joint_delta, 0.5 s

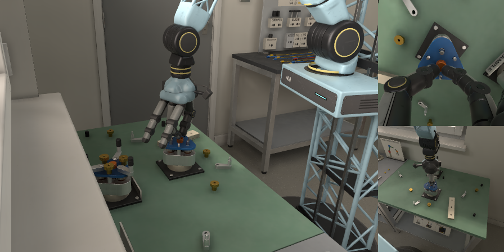R joints -1 31 8 122 -9 28 -26, 597 78 131, 0 0 -100, 73 68 0, 2, tips 0 -14 176, 30 124 157, 0 11 178, -30 124 157. Torso joints 480. Base. Camera 792 1020 562, -21 -89 -40, -98 22 2

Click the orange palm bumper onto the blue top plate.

R498510497499498491502498t500507498i500493506m500490497r500493506 B500500500
